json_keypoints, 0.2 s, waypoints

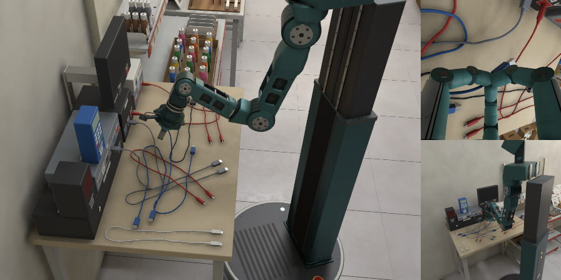R 446 -183 74, 11 -50 -86, -56 -74 37, 1, tips 0 -6 138, 7 4 134, -10 6 137. Base. Camera 654 1071 1220, -21 -69 -69, -96 28 1
{"arm": {"points": [432.9, -123.2, 176.7, 451.4, -175.7, 69.9, 439.8, -191.2, 77.5], "thumb": [0.0, -6.1, 137.5], "index": [7.3, 4.2, 133.8], "middle": [-10.1, 5.8, 136.7]}, "base": [0.0, 0.0, 0.000]}

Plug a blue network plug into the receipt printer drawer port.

{"arm": {"points": [434.0, -146.8, 170.3, 469.7, -188.3, 62.6, 461.2, -212.9, 72.8], "thumb": [0.0, 12.9, 120.5], "index": [-8.7, -4.8, 117.8], "middle": [12.9, -7.1, 114.7]}, "base": [0.1, 0.0, 0.000]}
